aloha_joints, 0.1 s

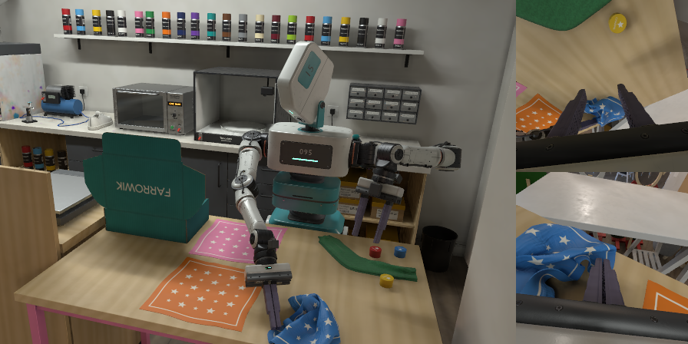R joints 71 -7 -73 25 -127 23 14, 800 49 18, 77 37 -53, 43 -90 0, 2. L joints 113 58 -97 104 -83 79 -158, 523 256 182, 34 -16 -93, 41 91 0, 58. Torso joints 317. Base. Camera 1704 224 747, -92 -24 -32, -27 96 4
[1.969, 1.019, -1.696, 1.811, -1.455, 1.371, -2.764, 0.46, 1.244, -0.125, -1.277, 0.434, -2.219, 0.406, 0.250, 0.01, 0.317, 0.000, 0.000, 0.000]

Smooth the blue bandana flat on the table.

[1.969, 1.029, -1.695, 1.819, -1.459, 1.363, -2.746, 0.46, 1.243, -0.124, -1.279, 0.438, -2.222, 0.417, 0.258, 0.00, 0.317, 0.000, 0.000, 0.000]
